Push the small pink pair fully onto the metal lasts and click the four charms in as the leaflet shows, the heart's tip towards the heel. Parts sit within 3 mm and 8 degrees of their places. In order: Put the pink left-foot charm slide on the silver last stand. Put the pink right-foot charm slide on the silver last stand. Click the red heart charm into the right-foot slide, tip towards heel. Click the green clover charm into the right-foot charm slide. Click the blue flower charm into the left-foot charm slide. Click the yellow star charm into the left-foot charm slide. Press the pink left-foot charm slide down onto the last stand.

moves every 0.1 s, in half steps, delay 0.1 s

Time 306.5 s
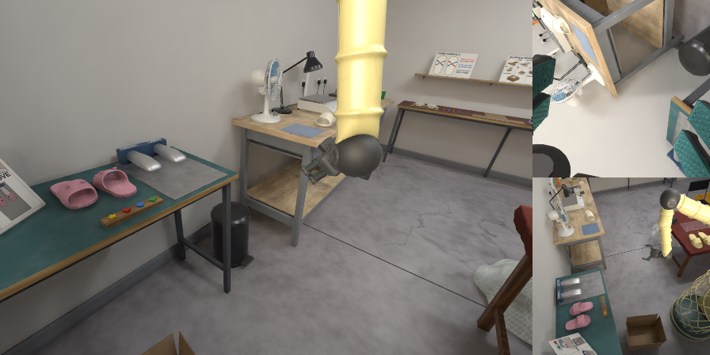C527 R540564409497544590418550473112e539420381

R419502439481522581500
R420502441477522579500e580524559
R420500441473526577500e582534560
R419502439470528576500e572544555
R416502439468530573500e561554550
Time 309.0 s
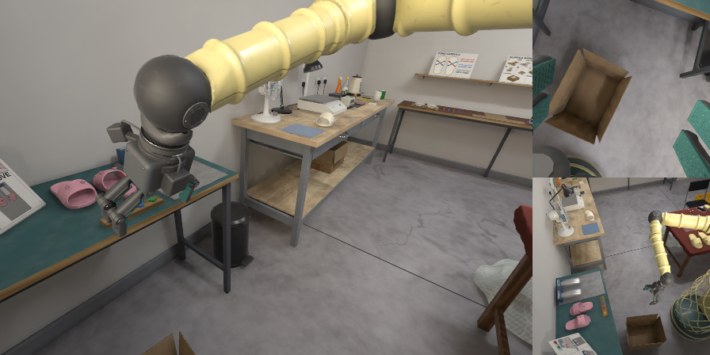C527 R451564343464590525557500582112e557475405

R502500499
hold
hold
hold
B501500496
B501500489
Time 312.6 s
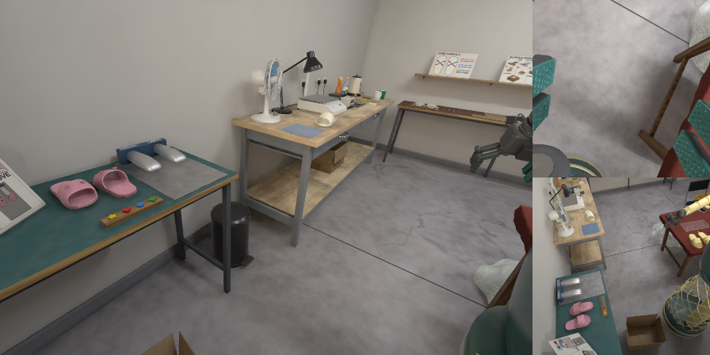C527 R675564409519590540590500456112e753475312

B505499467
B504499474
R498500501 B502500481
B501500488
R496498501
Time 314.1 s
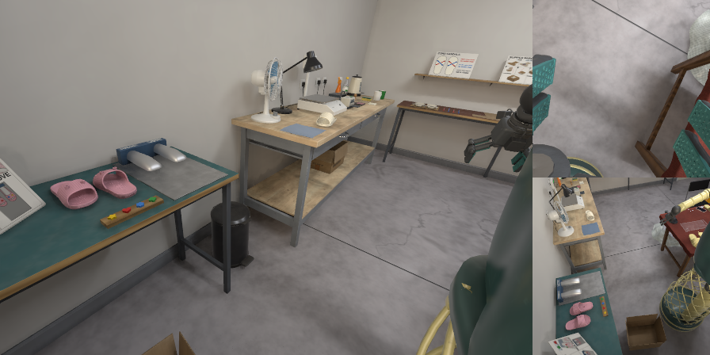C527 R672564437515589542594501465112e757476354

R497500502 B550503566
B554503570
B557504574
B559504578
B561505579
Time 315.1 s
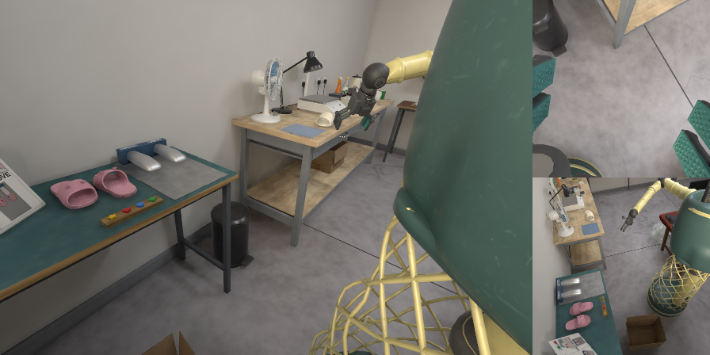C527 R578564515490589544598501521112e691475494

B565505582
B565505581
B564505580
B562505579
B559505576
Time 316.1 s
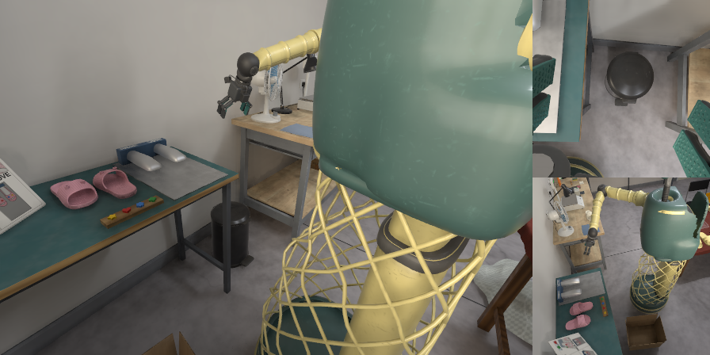C527 R455564530468590531571500571112e565475573

B538503548
B533502541
R503498498 B528502533
B523502527
B518501521
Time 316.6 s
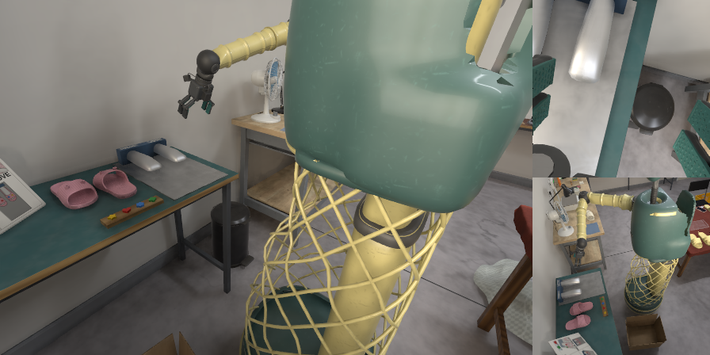C527 R420564521464590526558500582112e525475582

B512501513
R503498501 B507501508
hold
hold
R502498499
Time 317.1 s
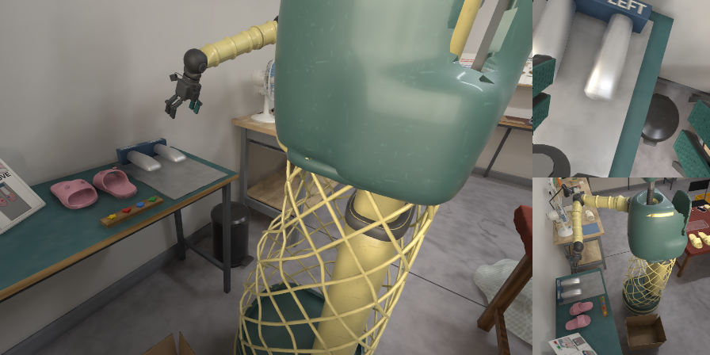C527 R413564519463589525555500583112e518475583

hold
hold
hold
hold
hold
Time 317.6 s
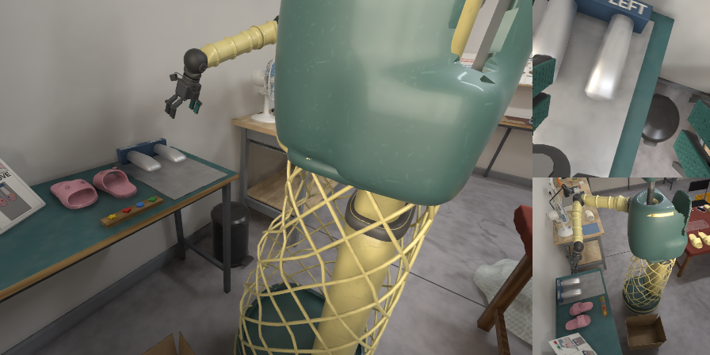C527 R413564519462589524555500584112e518475583

hold
R481508476 B500500500
R462518451
R443528428
R432532416
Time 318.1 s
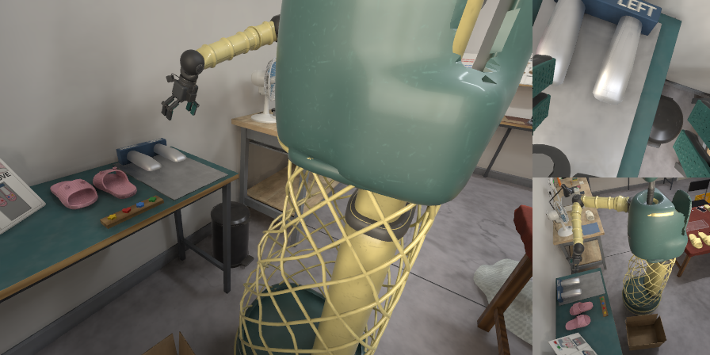C527 R408567512463590524555500584112e506478577

R429534411e403532436
R430534410500498500500e406536431
R430534410e415540430
R428532409
R428536409499498503500
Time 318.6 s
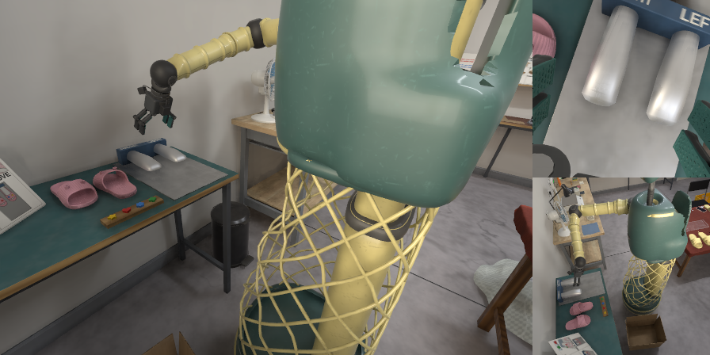C527 R388576488463590524554500584112e481487558

R428536409
R429534411501498502500
R430534410
R430534410
R429534411499498503500
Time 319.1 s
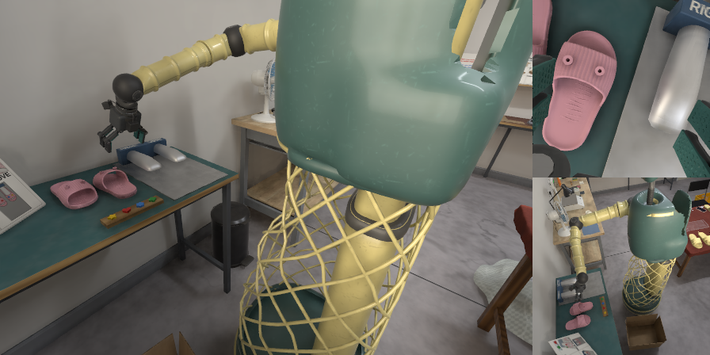C527 R369586464463590524554499584112e462496534

R429534411
R430534412
R432538416
R439538425501498502500
R455536449
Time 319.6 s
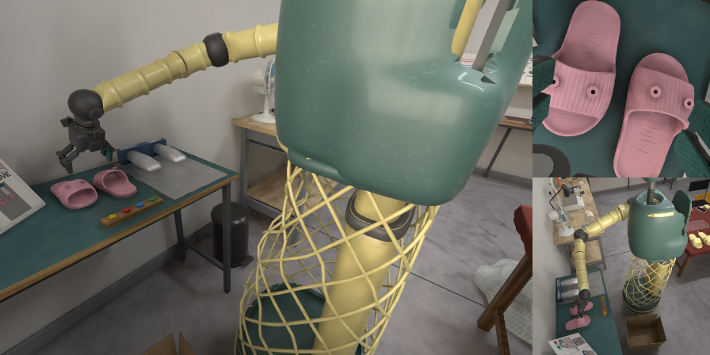C527 R349596441463590524553499585112e450505505

R471530472499498503500
R486518490
hold
hold
hold
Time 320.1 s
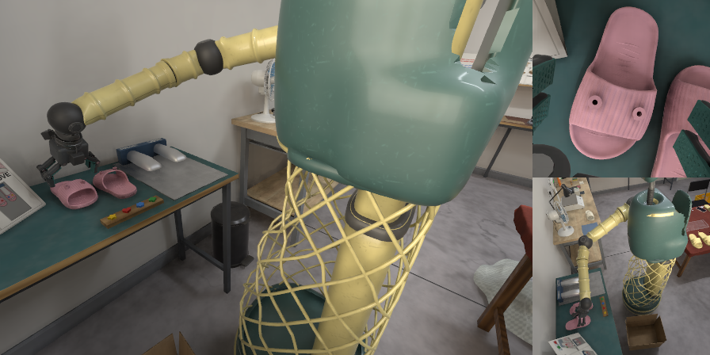C527 R344601435462589524552500585112e449508498

R495524503
R490550507
R487562506
R487558506
R490552507
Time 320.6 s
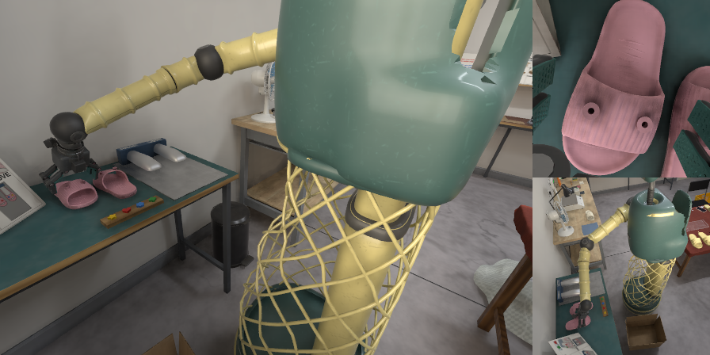C527 R342611436462590523552500585112e450515493

R492540506
R497522502
R498506501
hold
R500500500500500500463
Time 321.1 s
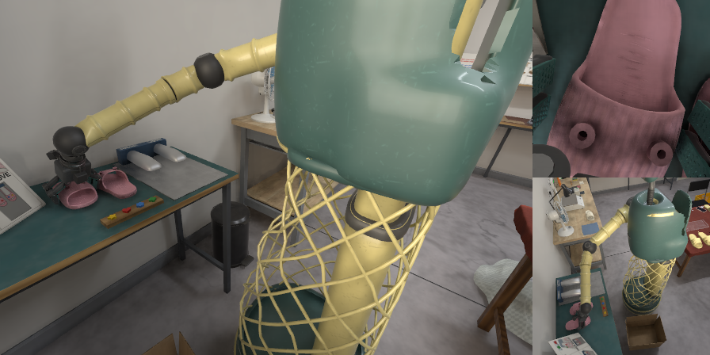C527 R340618438462589523552500585112e450519490

hold
hold
hold
R500502500
hold
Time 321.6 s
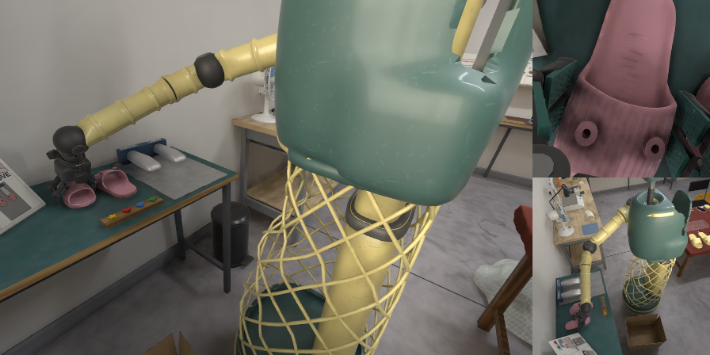C527 R340618437462589523552500585081e450519490

hold
hold
R498482501
R501458502
R507432507e498464540
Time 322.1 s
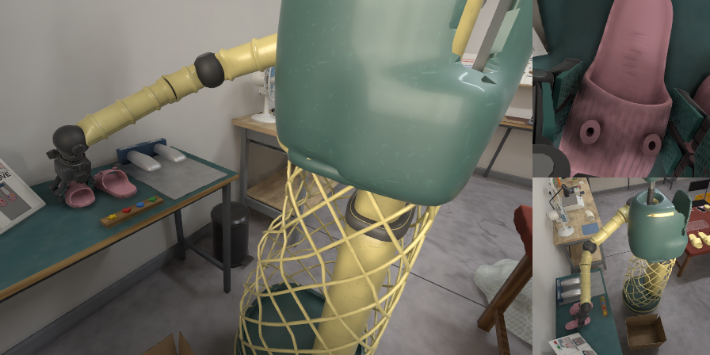C527 R340615438462589523552500585078e450516493

R518420509
R532418522
R549428529500502500500
R571448543
R591468554
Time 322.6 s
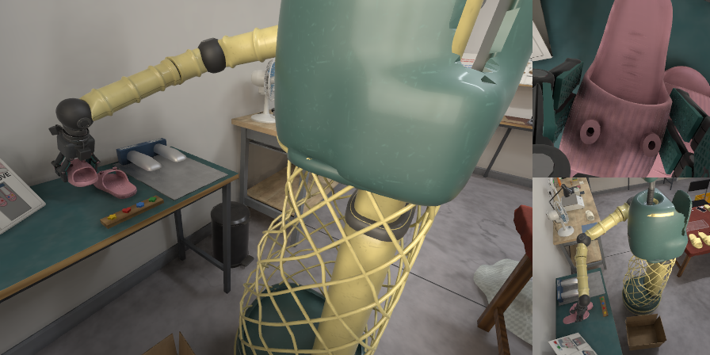C527 R349596442461589524553500585077e452504512

R602484561501502497500
R605494561
R604498562499504498500
R604498562
R605500561501502497500e558492584
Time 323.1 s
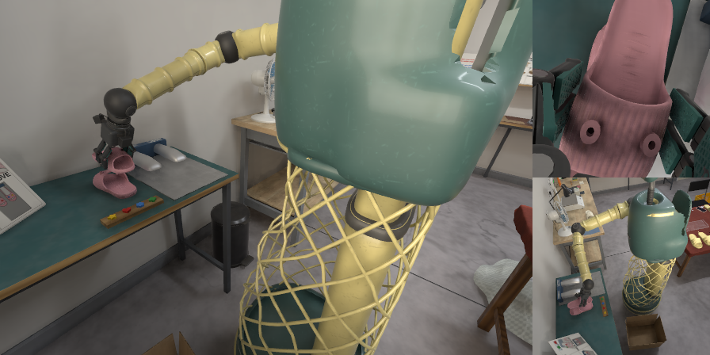C527 R376592458461589524554501584077e466498538

R605500561501502497500e563498581
R605498561501504497500e565496577
R605498561e567486576
R605498561e566486568
R605500561502502499500e575492570
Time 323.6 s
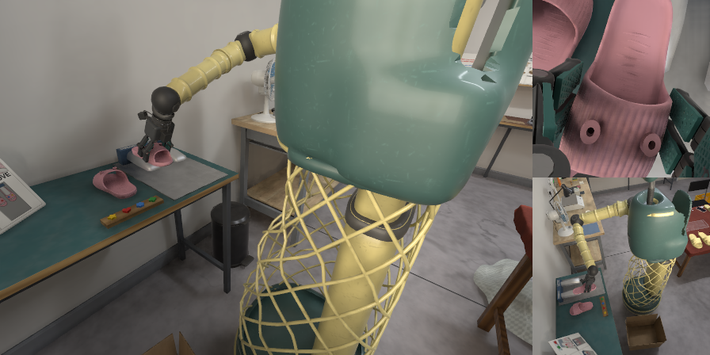C527 R405592475462589525555501583077e484496559

R602502561502504499500e577494566
R601512559
R591526551
R576542543499502498500
R555554530
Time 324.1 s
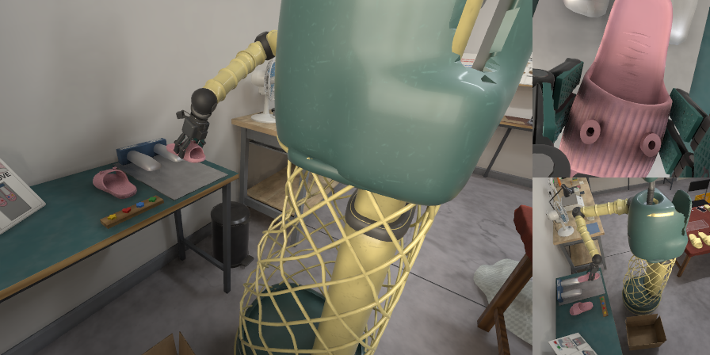C527 R431595489462589525557500582077e504497574

R536560521502502499500
R522564511
R513564505
R507556503
R504542502500500500511
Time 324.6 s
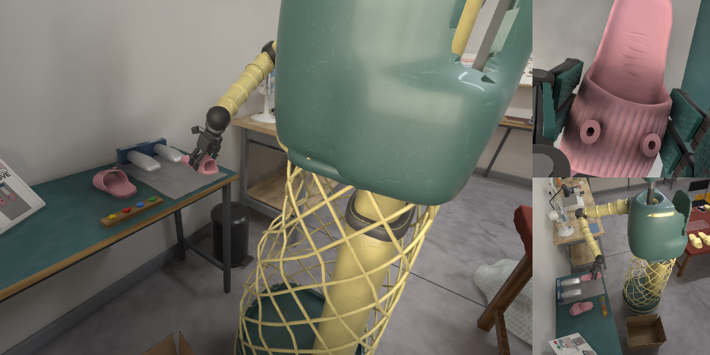C527 R438612494463589526558500582077e507506574

R502522499
hold
hold
hold
R500500500
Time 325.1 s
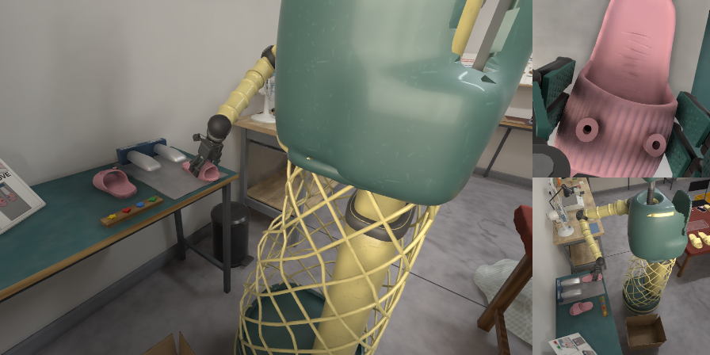C527 R438616494463589526558500582089e507508573

hold
hold
R482500512500502500500
R465500527500504500500
R448500538498504501500
R443500541500504500500
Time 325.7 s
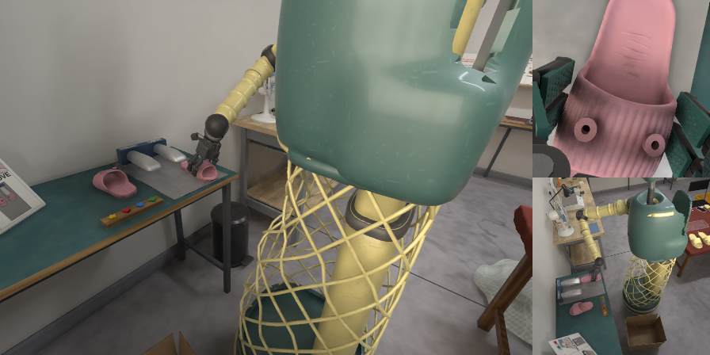C527 R434616497464589527559500581089e507506573

R442500542
R441500541500502500500
R440500544
R440498544
R440498544
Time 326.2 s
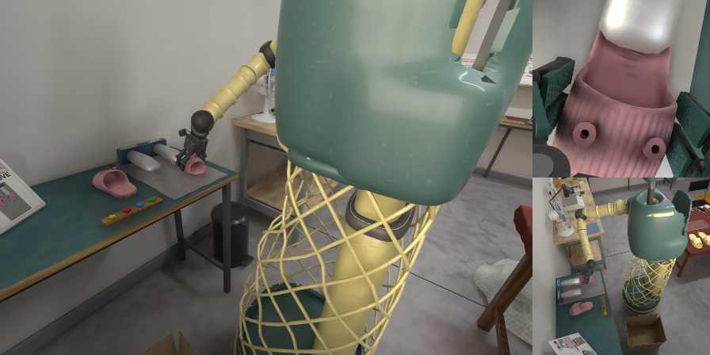C527 R418616509465590527561500579089e504503572

R441500541
R440498539
R444498539e487500492
R456498531
R468500524
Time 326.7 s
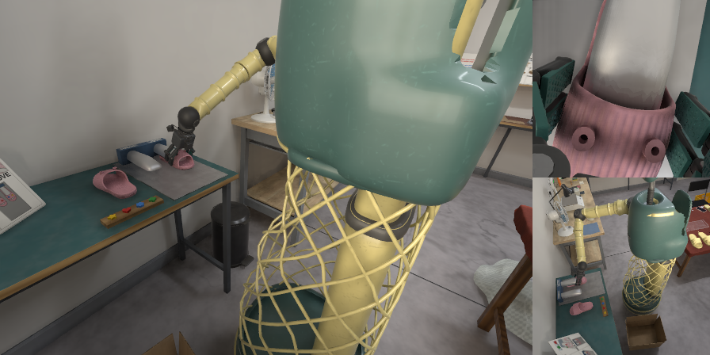C527 R402616520465590527561500579089e500501571

R475498517
R479498512
R487498506
hold
hold
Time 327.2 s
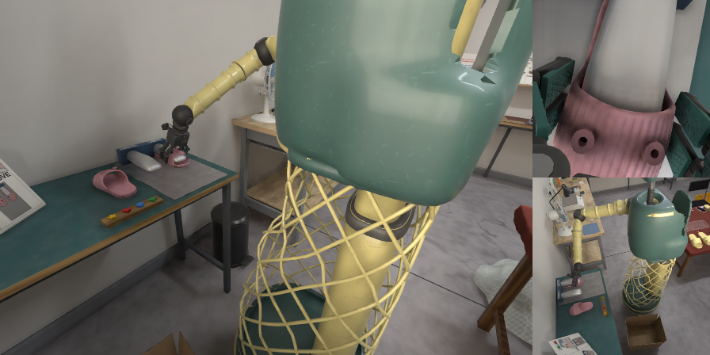C527 R397616524465590527561500579089e498501570

hold
R498500501500500500523
hold
hold
hold
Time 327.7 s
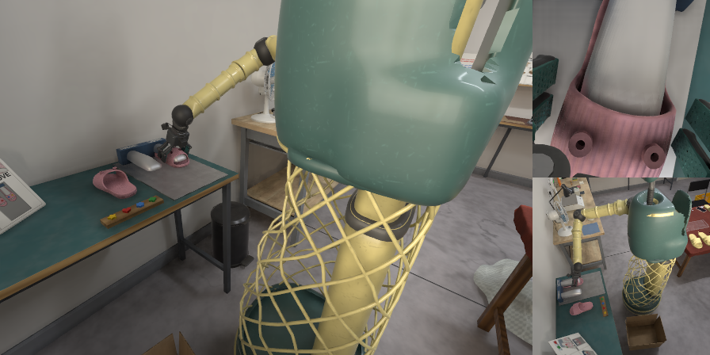C527 R397616524465590527561500579112e498501570

R502488499
R501466497
R493438486
R482418464
R467422438500498500500
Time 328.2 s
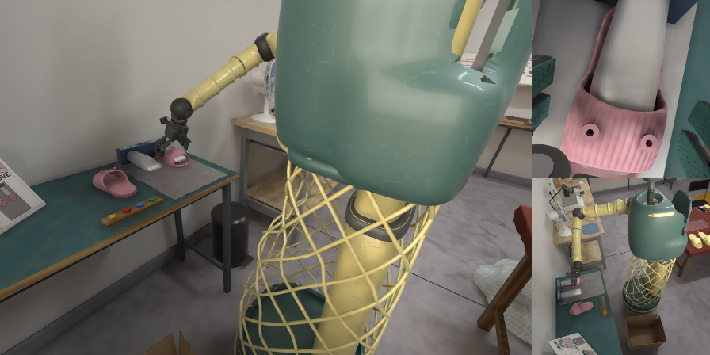C527 R395604521464589527561500579112e497494570

R454448412499498498500
R446478401
R445496395499498498500e424518431
R445504392e428526428
R445504392500498500500
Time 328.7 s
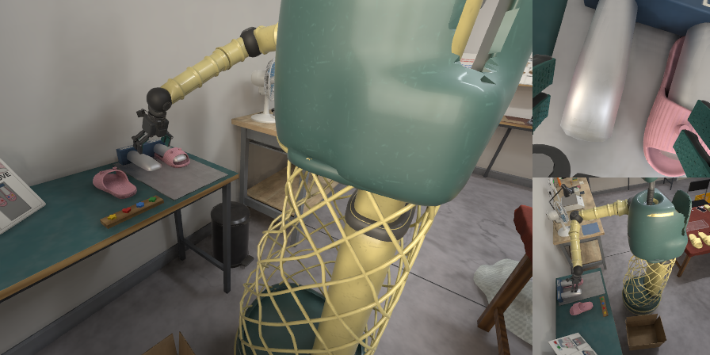C527 R381598495465590526559500580112e479494555

R442504392500498500500
R445508395
R447508398
R449508404500498500500
R458514422
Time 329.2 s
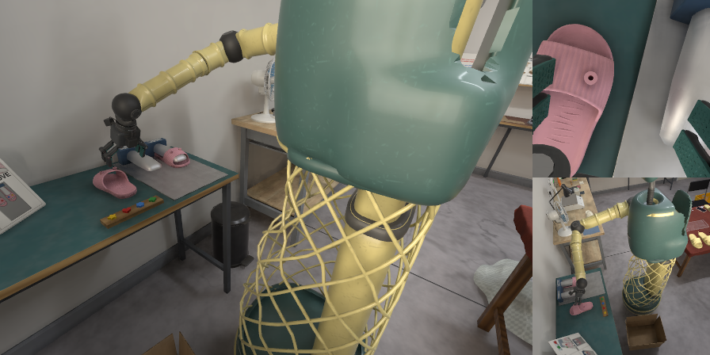C527 R366600467466590525559499581112e462500532

R470520450
R483518475
R494508492
hold
hold
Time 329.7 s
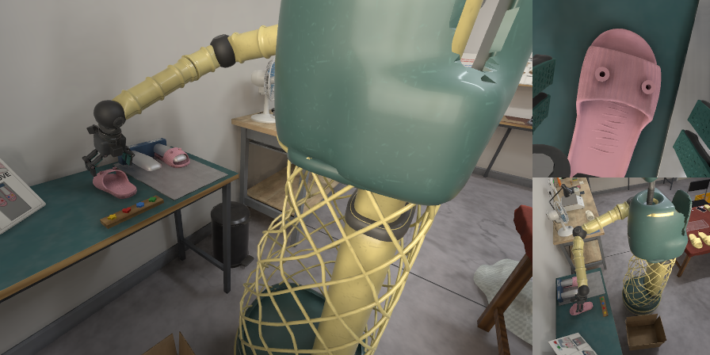C527 R362603460466590525558499581112e458503524

hold
R495522503
R492542506
R492552506
R490550507
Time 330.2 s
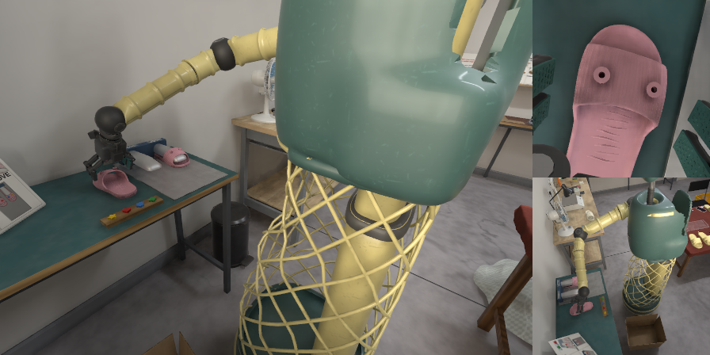C527 R360611460466590525558499581112e458507522

R493546507
R493536505
R497520502
R500506500
hold
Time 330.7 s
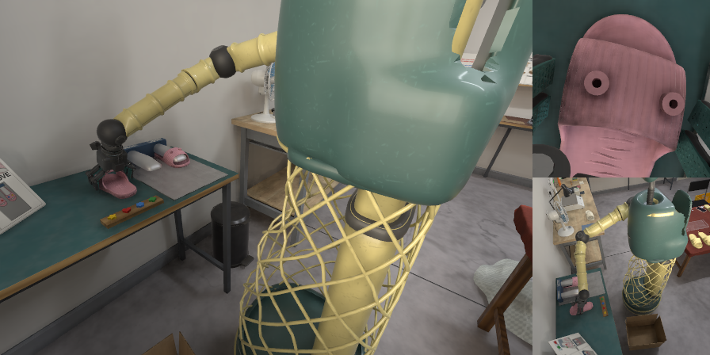C527 R359619462466590525558499581112e458512519

R502498499498500501463
hold
hold
hold
hold
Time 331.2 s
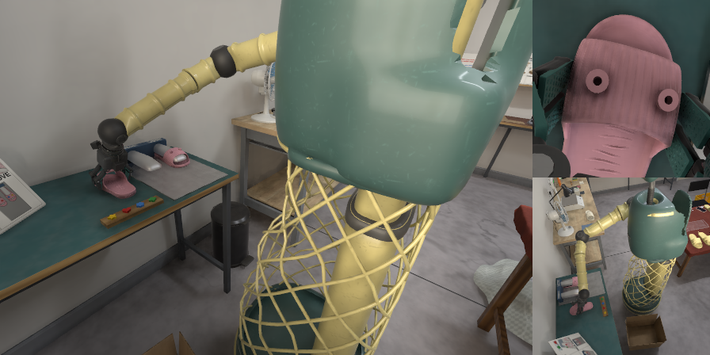C527 R359618461465590525558501581084e458512520

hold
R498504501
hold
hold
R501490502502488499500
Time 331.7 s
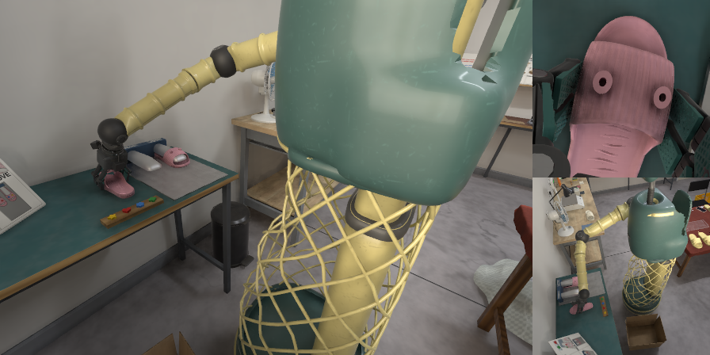C527 R359618461465590525558500581078e458512520

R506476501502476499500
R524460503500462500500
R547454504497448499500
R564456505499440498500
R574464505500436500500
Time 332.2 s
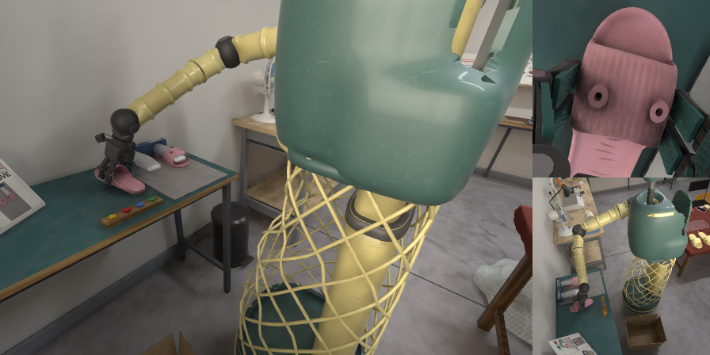C527 R368608462458590510523500597080e464501535

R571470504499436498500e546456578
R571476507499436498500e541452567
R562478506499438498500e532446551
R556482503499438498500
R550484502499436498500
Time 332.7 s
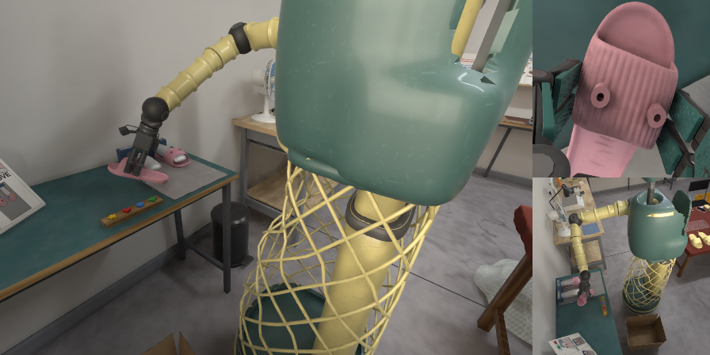C527 R385602463459590485465499594078e474487550

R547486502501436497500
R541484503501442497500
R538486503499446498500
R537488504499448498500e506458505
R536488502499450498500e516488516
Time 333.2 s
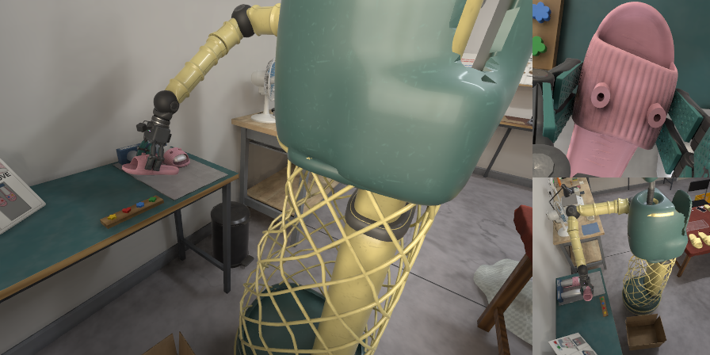C527 R397598464473590467422499563077e475472553

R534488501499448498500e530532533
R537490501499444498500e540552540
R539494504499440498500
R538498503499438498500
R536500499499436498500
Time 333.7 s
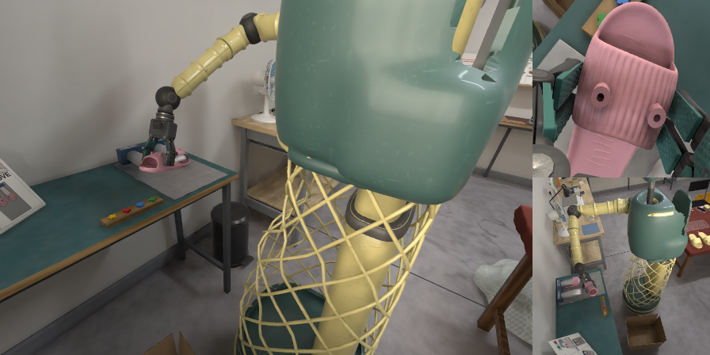C527 R407596464494590458401500515077e484482561

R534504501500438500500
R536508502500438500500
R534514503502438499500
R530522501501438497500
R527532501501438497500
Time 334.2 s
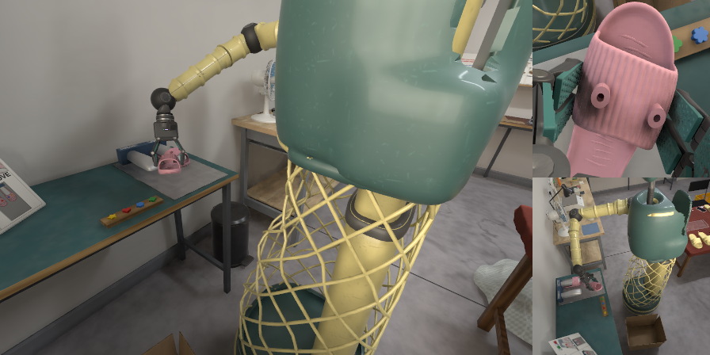C527 R416599465518590461410500457077e483491559

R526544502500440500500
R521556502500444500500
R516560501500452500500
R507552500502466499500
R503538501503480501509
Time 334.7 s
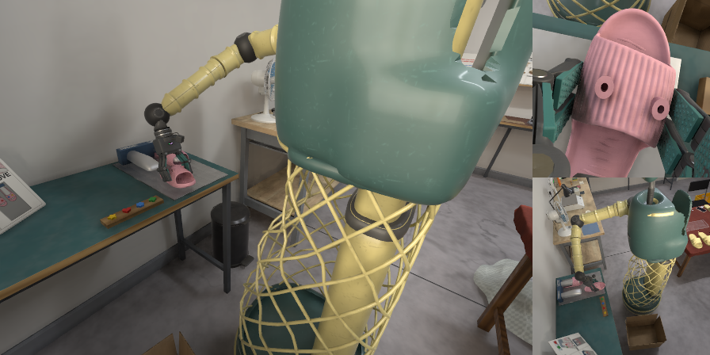C527 R421613466534590473439500421077e477500551

R500518500501490502500
hold
R500500500
hold
hold
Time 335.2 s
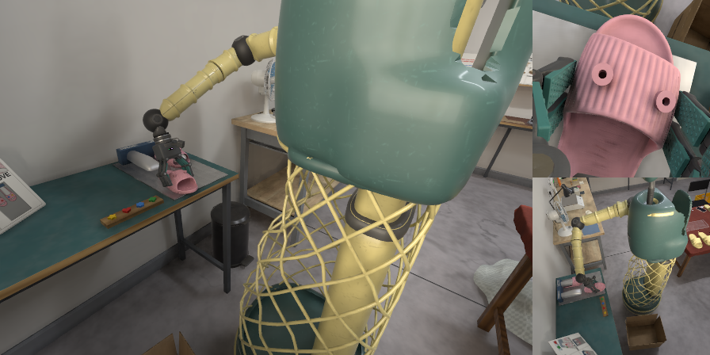C527 R421616466535590475442500418087e476501550

R484500511500496500500
R464500525500490500500
R449500535500486500500
R441500538500486500500
R438500540500488500500
